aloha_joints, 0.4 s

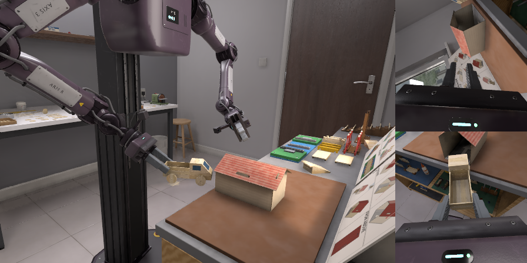R joints -38 44 -67 109 57 0 17, 169 -120 60, 79 23 -57, 28 -96 0, 43. L joints 27 62 -103 96 37 36 -74, 337 121 125, 44 -89 -11, 40 30 -87, 20. Torso joints 804. Base. Camera 533 -703 338, -40 88 -24, 91 42 3
[0.476, 1.084, -1.800, 1.670, 0.641, 0.626, -1.290, 0.18, -0.658, 0.762, -1.170, 1.895, 0.995, 0.004, 0.300, 0.39, 0.804, 0.000, 0.000, 0.000]

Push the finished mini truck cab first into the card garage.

[0.476, 1.084, -1.800, 1.670, 0.641, 0.626, -1.290, 0.18, -0.654, 0.752, -1.175, 1.896, 0.990, 0.003, 0.288, 0.30, 0.804, 0.000, 0.000, 0.000]
